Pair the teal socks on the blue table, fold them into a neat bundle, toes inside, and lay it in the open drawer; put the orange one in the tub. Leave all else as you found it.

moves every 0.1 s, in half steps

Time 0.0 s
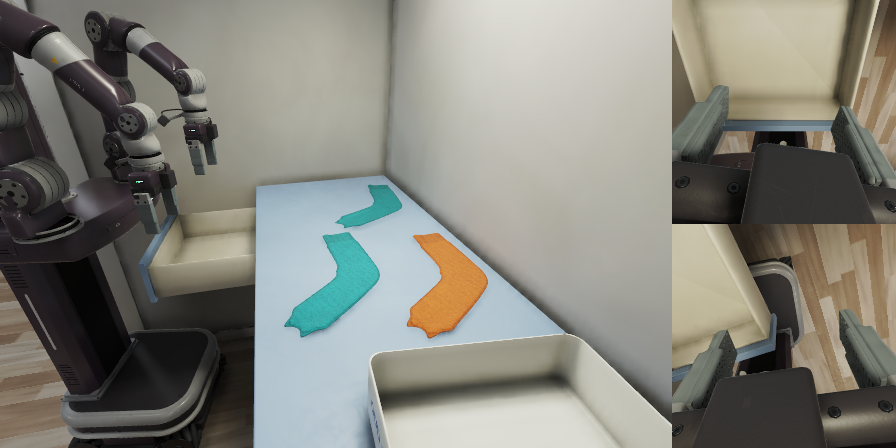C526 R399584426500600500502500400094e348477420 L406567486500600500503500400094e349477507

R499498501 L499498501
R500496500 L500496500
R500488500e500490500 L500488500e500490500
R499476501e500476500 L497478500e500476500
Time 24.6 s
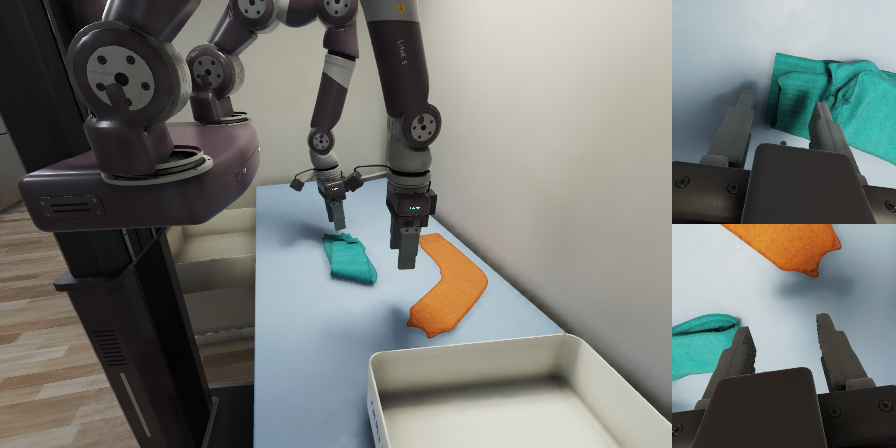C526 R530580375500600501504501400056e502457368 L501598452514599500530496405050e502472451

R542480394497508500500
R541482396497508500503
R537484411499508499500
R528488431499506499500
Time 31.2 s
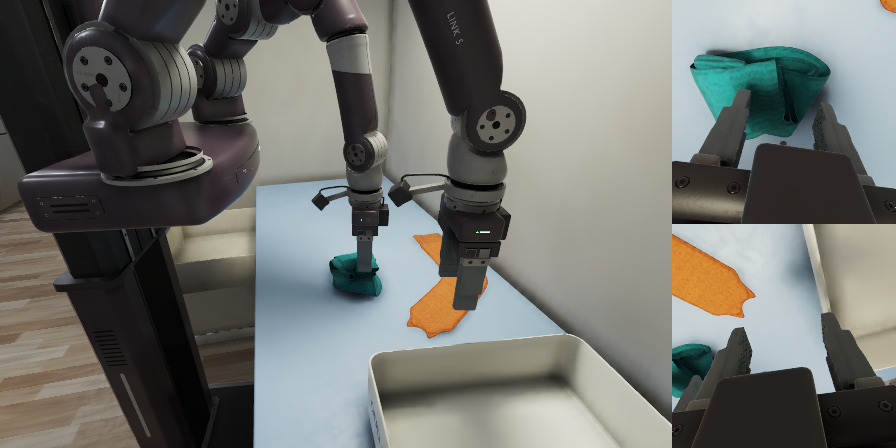C526 R542575346500600500497500400064e505457350 L515593400500600500487500401059e494470412

L491488525500578500513
L491492525501580499500
L494494525501580499514
L494496525501578501500
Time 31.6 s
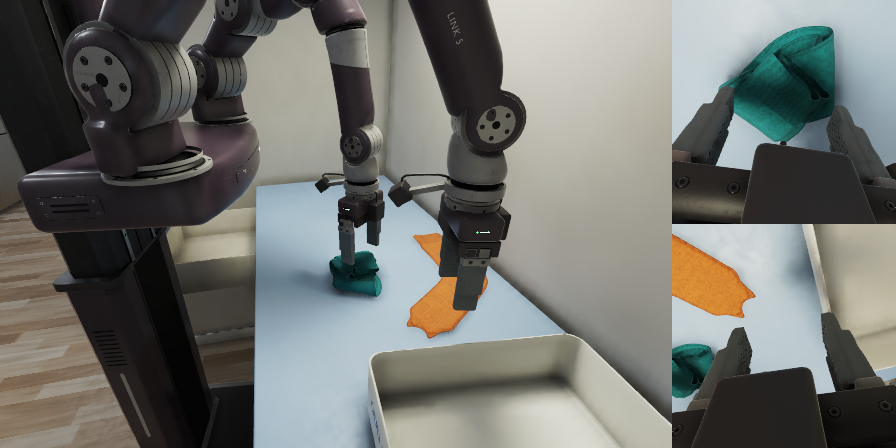C526 R542575346500600500497500400064e505457350 L514592405501600500433500426086e494467415

L493498524501576501508
L493498521500566500500
L494498517500552500500
L496498510501528499500
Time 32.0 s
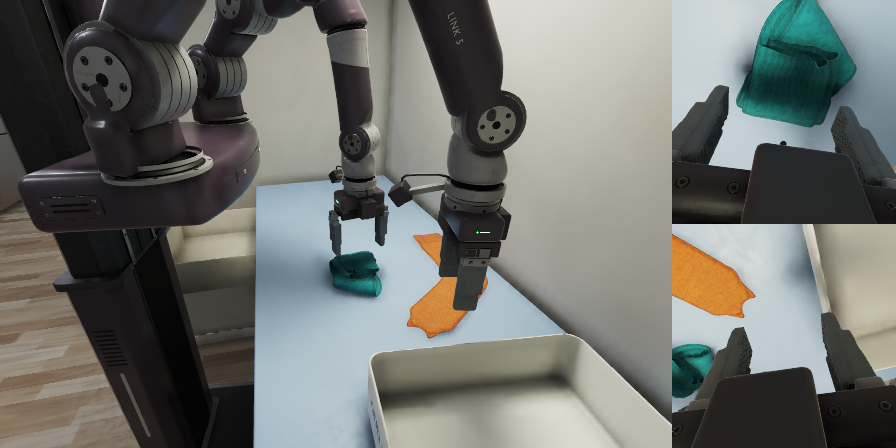C526 R542575346500600500497500400064e505457350 L513591409500600500406500467094e495467418

hold
L499498501500500500500
hold
hold
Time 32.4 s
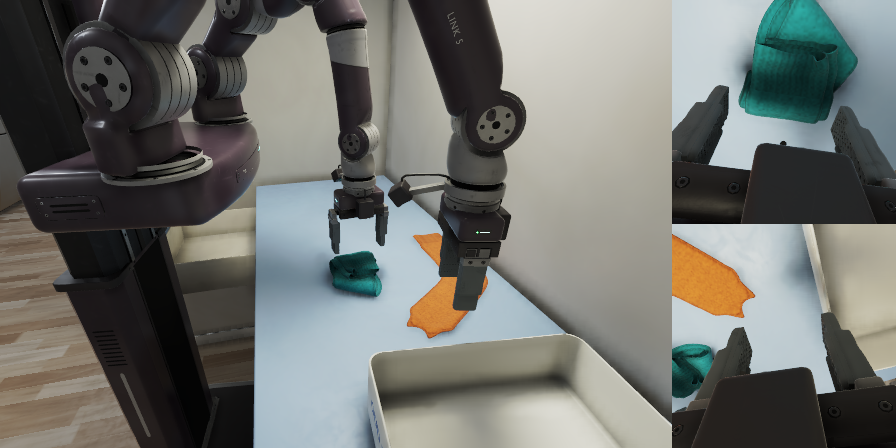C526 R542575346500600500497500400064e505457350 L513591410500600500405500470094e495466418

L492526491
L488552481
L489562483
L492562491
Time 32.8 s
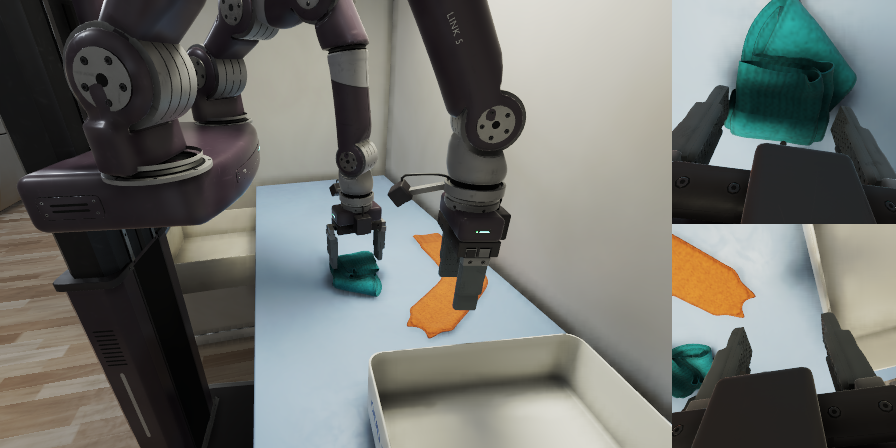C526 R542575346500600500497500400064e505457350 L511599407500600500405500470094e497475414

L494548497
L496530501499500499490
L499512501499500499490
L499500501500500500490
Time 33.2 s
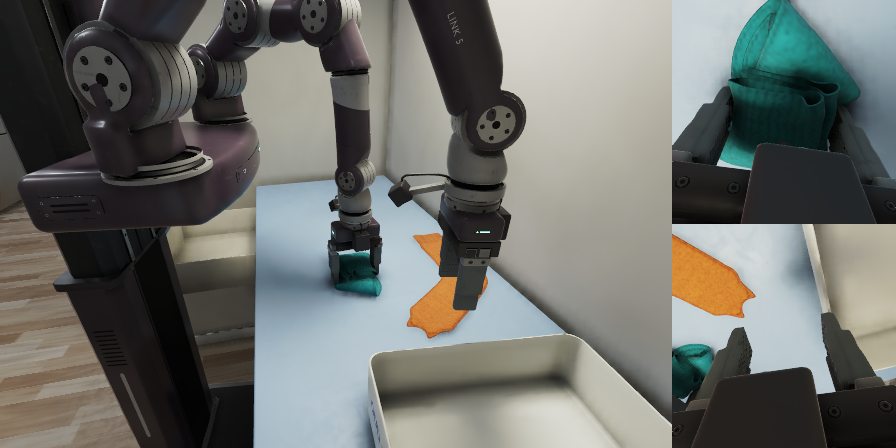C526 R542575346500600500497500400064e505457350 L511608406500600500405500470084e498482412

L500502503500500500490
L500502503499500499490
L500502503500500497490
L500500503501500499490
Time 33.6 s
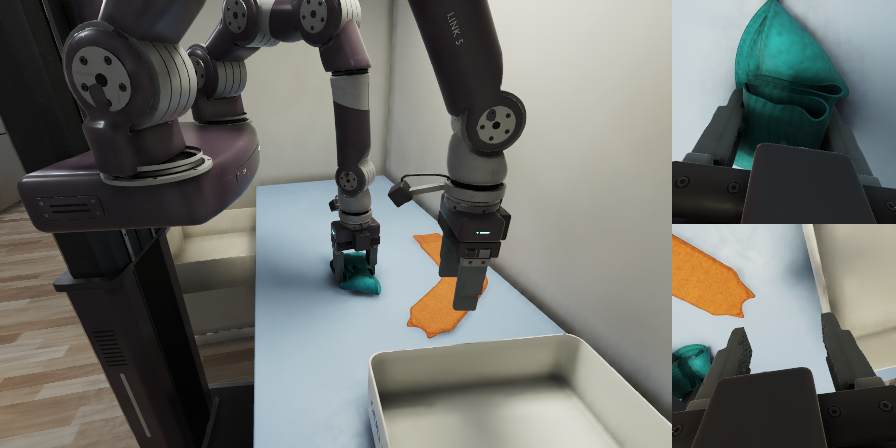C526 R542575346500600500497500400064e505457350 L511608406500600500405500470065e498482412

L497498503500500500490
L499494501500500500490
L499476501500500500490
L497456503501500499490
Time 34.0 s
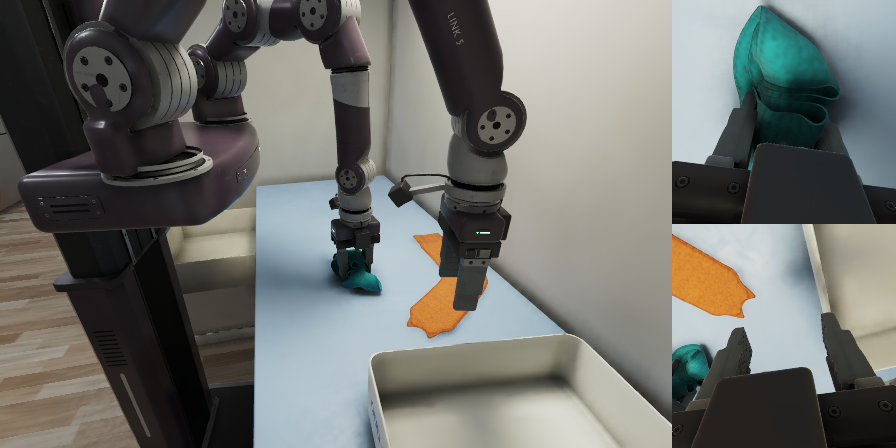C526 R543575346500600500497500400064e505457350 L511606406499600500405499470045e498480413

L497442503500500497490
L499438501500500500490
L499460501500500500490
L499486501
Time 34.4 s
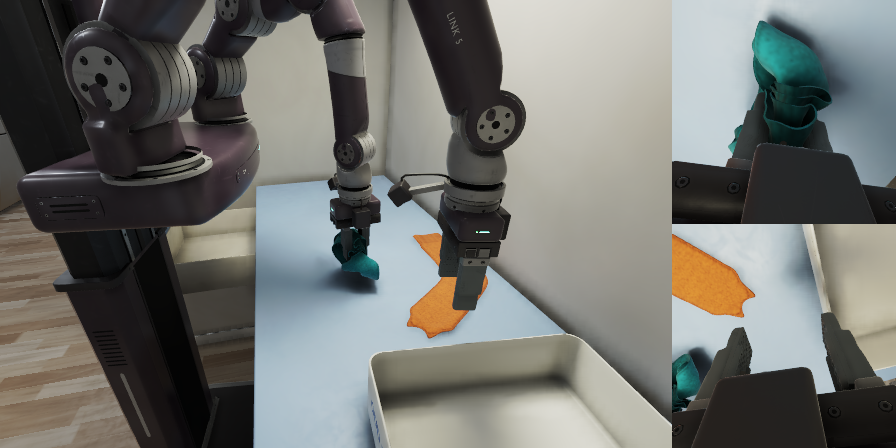C526 R542575346500600500497500400064e505457350 L511595406501600500405501470026e495469414

hold
hold
hold
hold
L497498503500500500503
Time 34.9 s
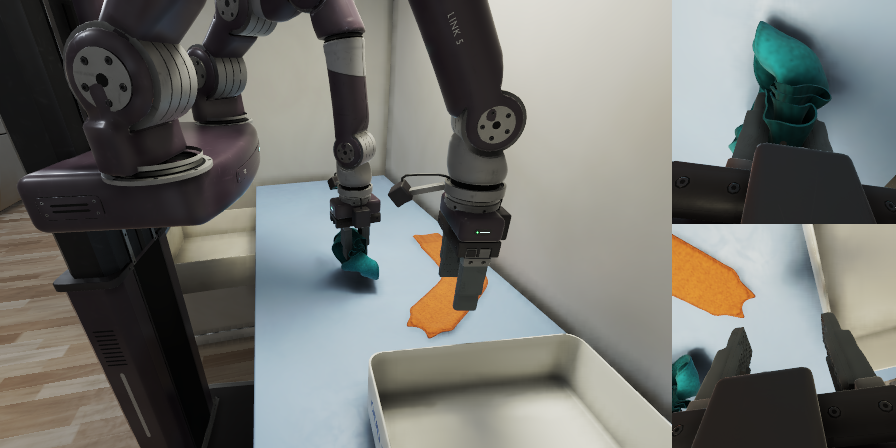C526 R542575346500600500497500400064e505457350 L511595406501600500405501470026e495469414

R499500504 L497498506
R508506523499498499500 L493498527500494500500
R521512544500492497500 L487498552500488500497
R536520571501486496500 L479498585500482500500
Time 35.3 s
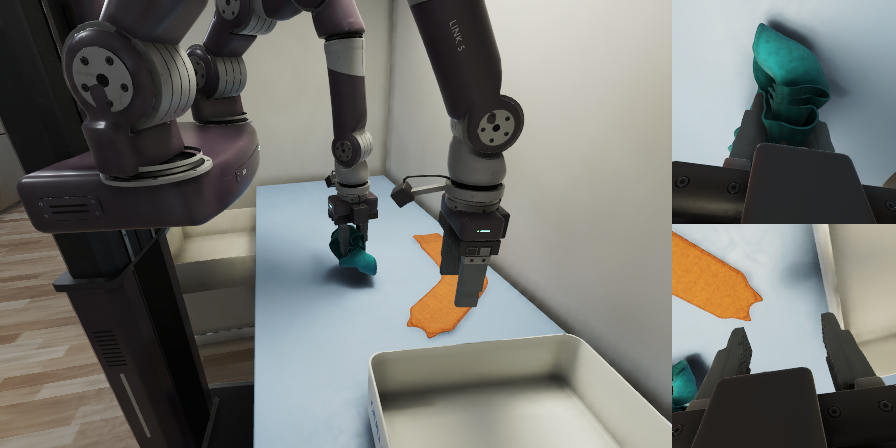C526 R545577351500600500499500400064e506459353 L509594412500600500406500466027e496469418

R544528591501482496500e512520524 L472498609500476500500e527490571
R548532598501480496500 L469496617500474500500e529490584
R551534601501480496500 L467496618500474500500
R550534600502482493500 L466496617500472500500
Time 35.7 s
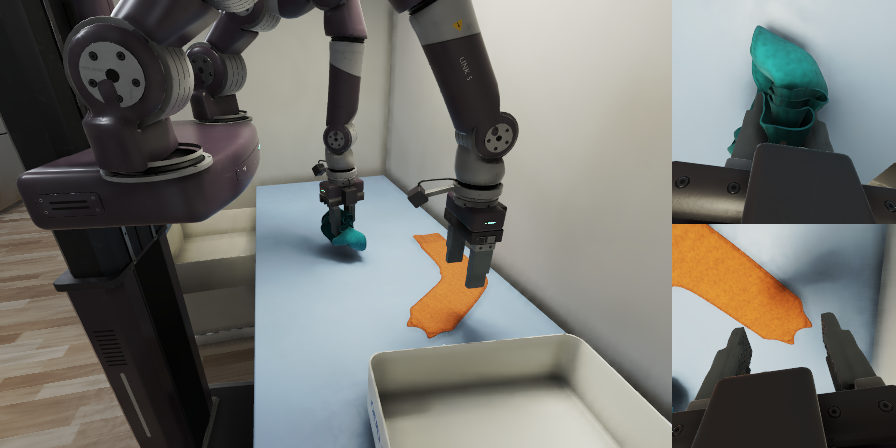C526 R555584371503600501513501401064e512469365 L503594436500600499414500449027e501467436

R548532598502482493500 L463496617503472500500
R548534598503480494500 L460496617503472500500
R547534594503480494500 L459498615503470500500
R541530580500484494500 L456498613503470500500
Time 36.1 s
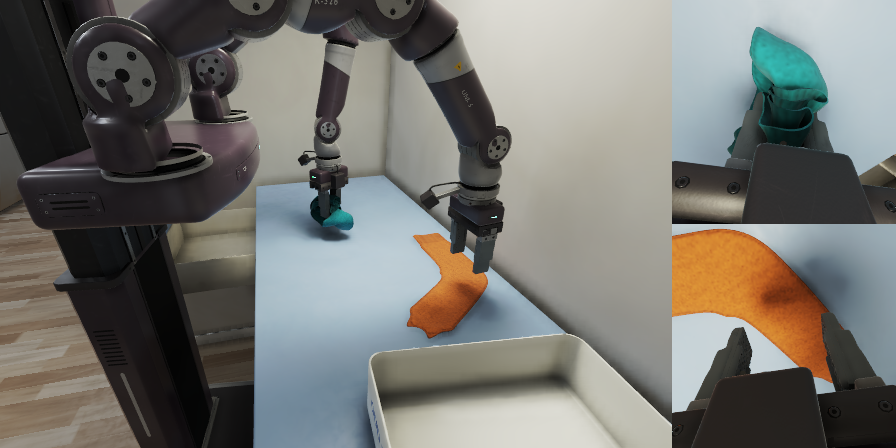C526 R565591389505600502526501403064e516483377 L496594458500600499425499434027e500466462

R532524561500488494500 L452498611503470500500
R522518543501492496500 L446498608503468500500
R512512527503494497500 L438498605503466500500
R506506511 L428498598501464501500
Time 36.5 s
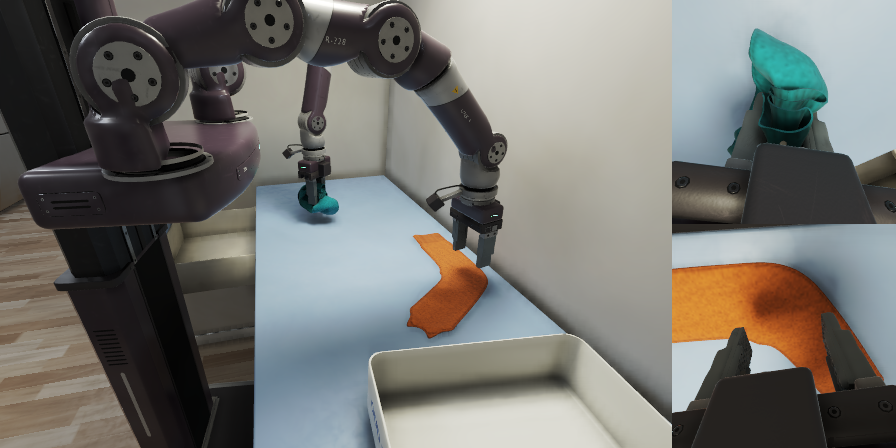C526 R571596402507600502533499406064e517493382 L485594482501600499443499418027e488466489

L421498591503464503500
L411498581504464501500
L403498569503466500500
L395498558501466501500
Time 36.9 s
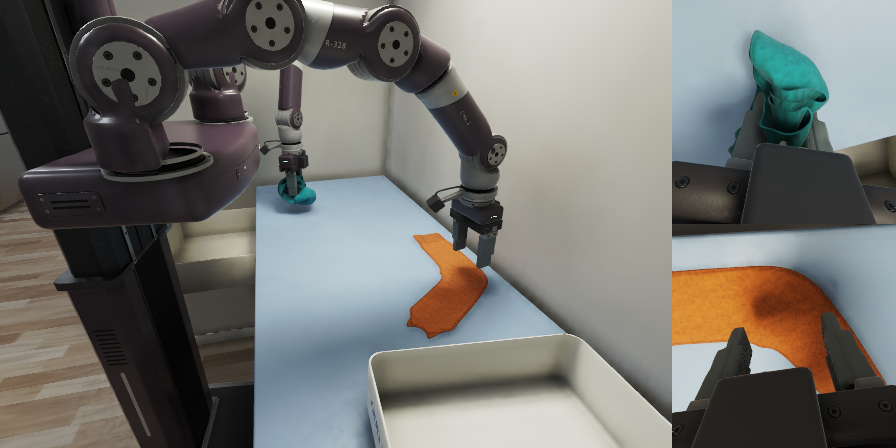C526 R572597403508600503534500406064e517494382 L467594501501600499467500406027e466466507

L389498547503466503500
L384498535503464503500
L381498524501464501500
L378498510500466503500
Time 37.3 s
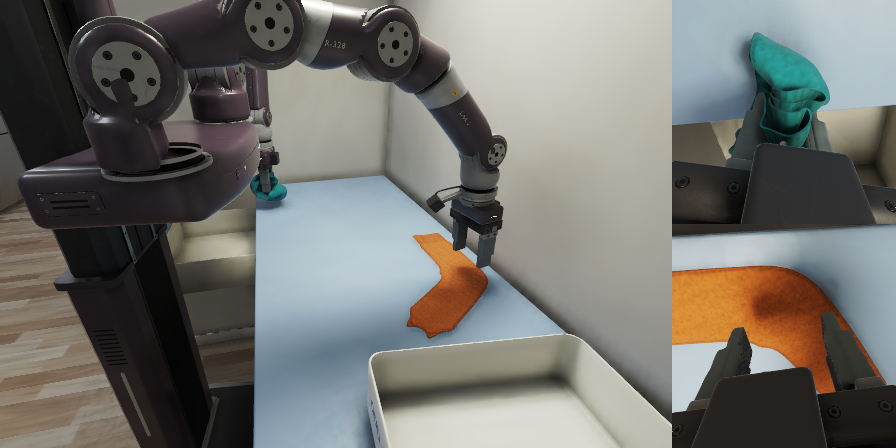C526 R572597403508600503534500406064e517494382 L439594511501600500495500400027e439466515

L377498497500470503500
L379498484501474501500
R499498499 L382502473501478501500
L392520466500484503500
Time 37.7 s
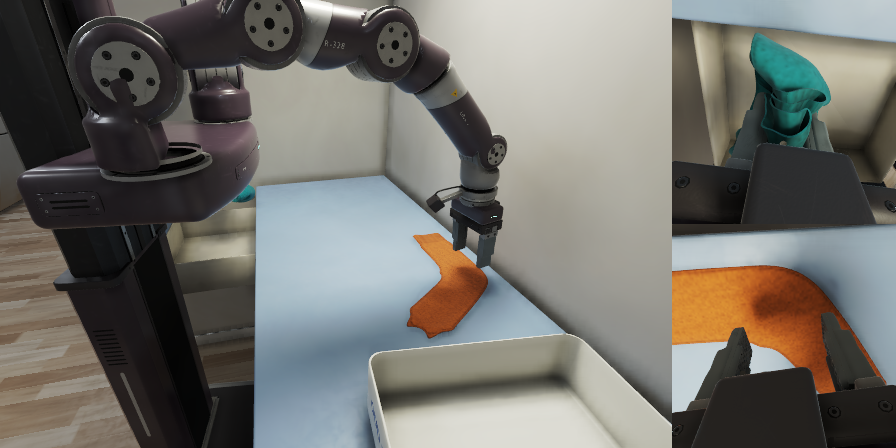C526 R572597403508600503534500406064e517494382 L413594508502600500515500401027e412467511

L406542463500490503500
L440576475500494503500
L472604488e456608521
Re500498500 L490616496e476622529
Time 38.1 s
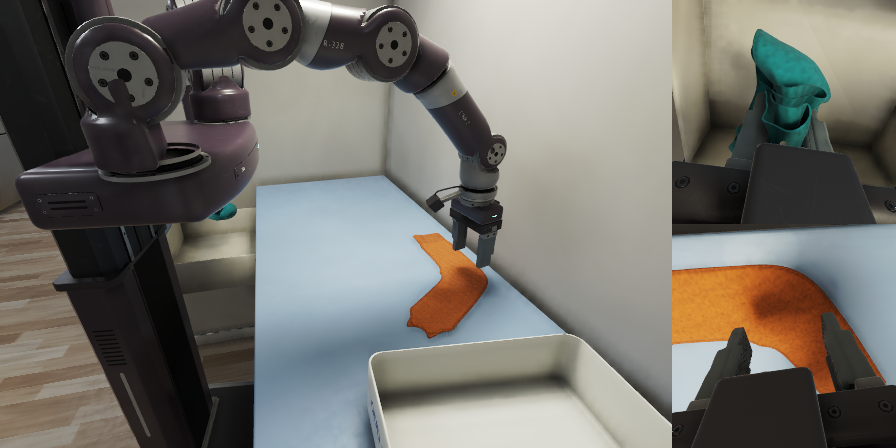C526 R572597403508600503534500406064e517494382 L400607502502600500520499402027e395483509

L499616499
L500604500
L499586499
L500568497
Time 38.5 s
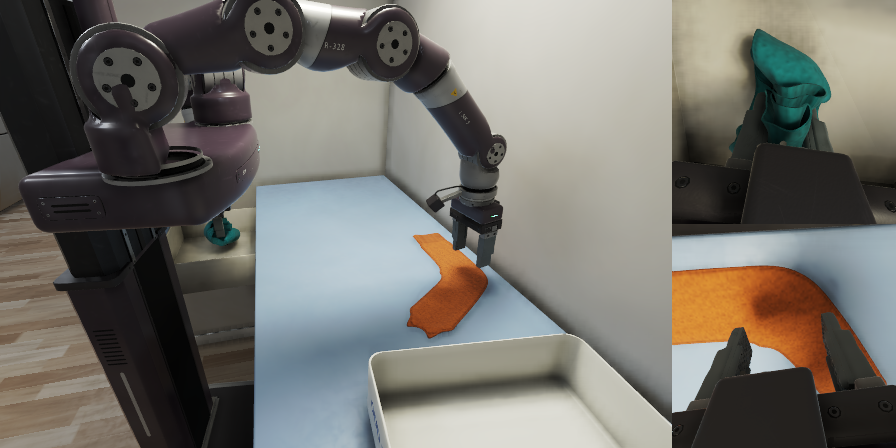C526 R572597403508600503534500406064e517494382 L399631502501600499520499402027e393506511

L500552500
L500534500501500501500
L500520500
L499508499
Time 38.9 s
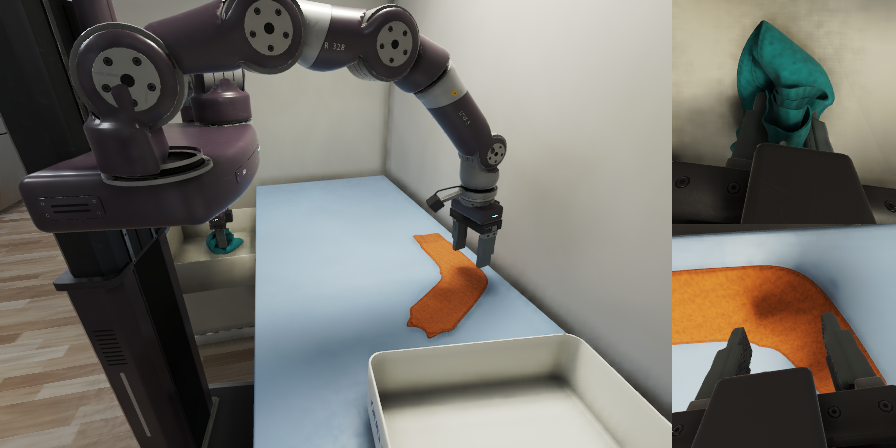C526 R572597403508600503534500406064e517494382 L400641502500600500520500402027e394515511

hold
hold
hold
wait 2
R501498496 L500500497
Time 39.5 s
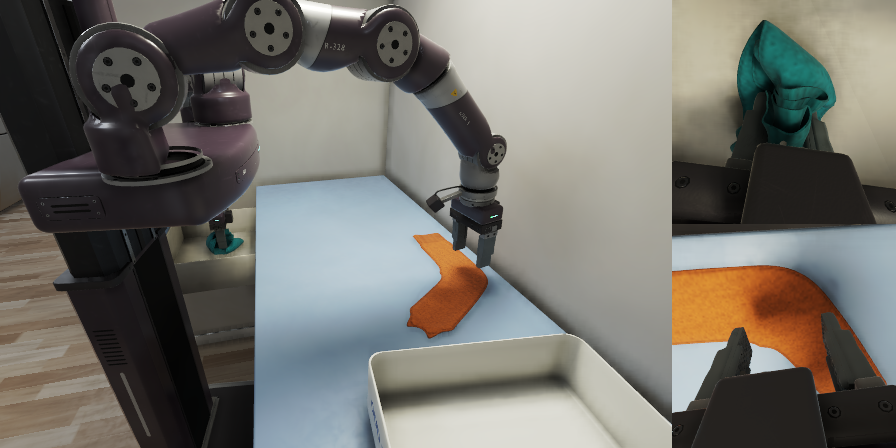C526 R572597403508600503534500406064e517494382 L399642502500600500520500402027e394515511

hold
hold
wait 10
L499496499500500500534
L499494499500500500540
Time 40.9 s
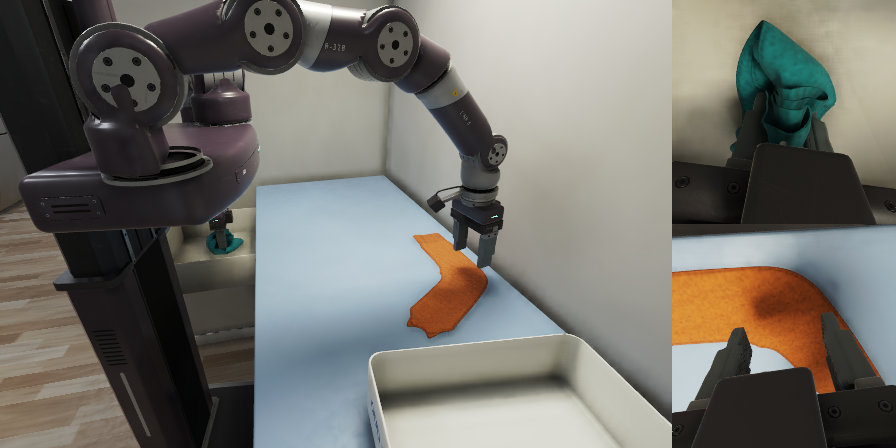C526 R572597402508600503534500406064e517494382 L399642502500600500520500402038e394515511

L500494500500500500540
L500492500500500500527
L500484497
L500472497
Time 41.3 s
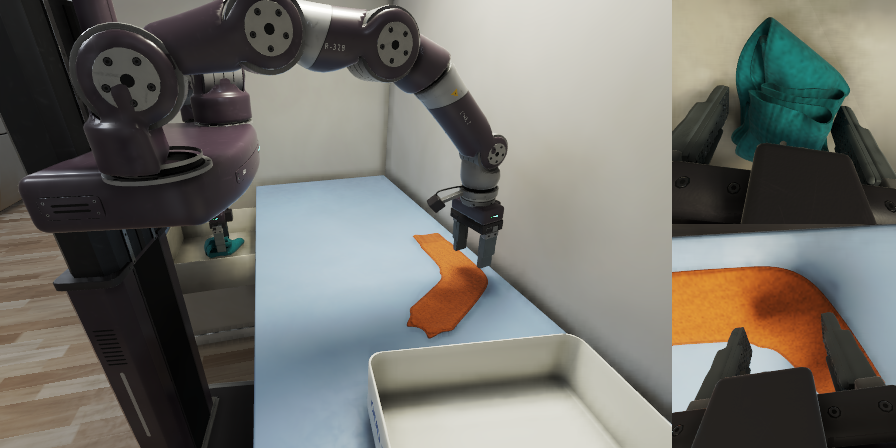C526 R572597402508600503534500406064e517494382 L400640502500600500520500402094e394513511

L500452497
L499434499
L499420499
L499412499
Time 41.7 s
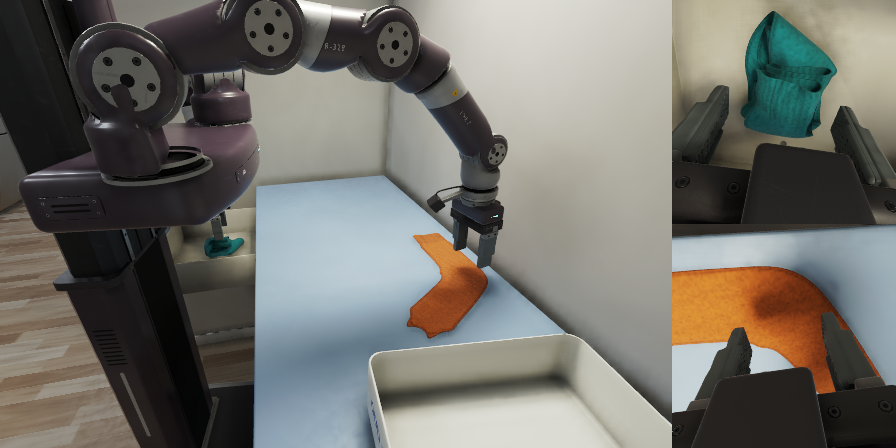C526 R572597402508600503534500406064e517494382 L400629502500600500520500402094e394500511

L499410499
L500412497
L500426497
L500442497
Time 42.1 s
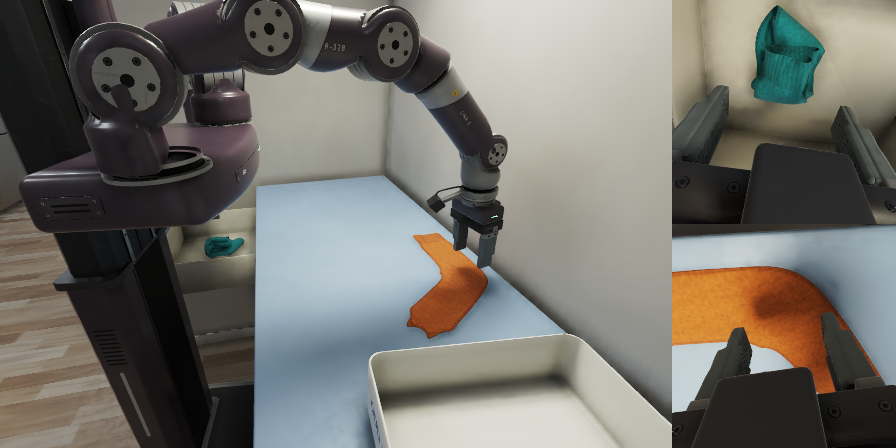C526 R572597402508600503534500406064e517494382 L399610502500600500520500402094e396481509

L499468499
L499490499
L499498499
hold
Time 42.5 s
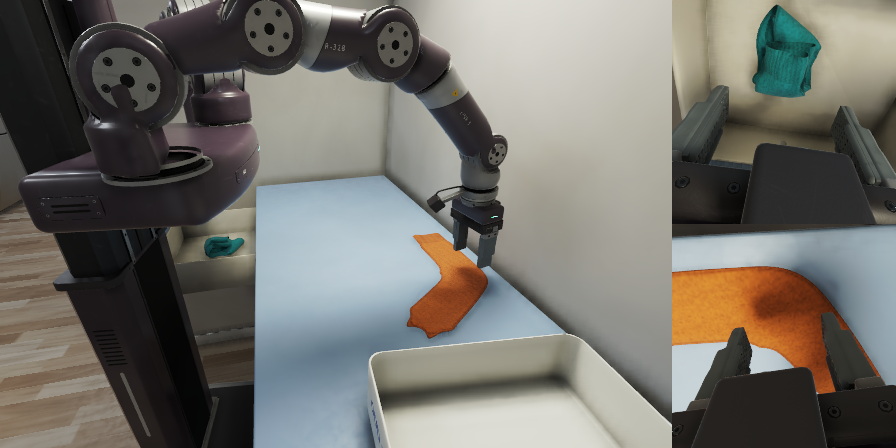C526 R572597402508600503534500406064e517494382 L400604502500600500520500402094e396477508

R499502499
R496518504500498500500
R491536508
R493544507500498500500
